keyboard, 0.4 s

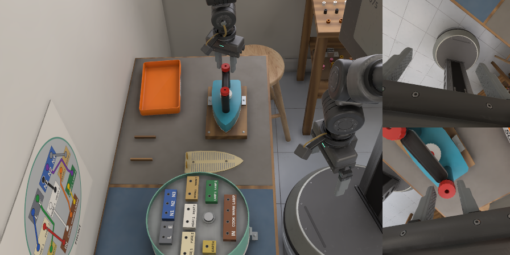R 16 1007 1045, 0 100 0, -88 0 48, 37. L 225 878 554, 0 100 0, -27 0 96, 110. Base. Camera 1930, -8 78 62, 100 10 0

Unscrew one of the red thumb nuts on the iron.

R> a1 s1 e51
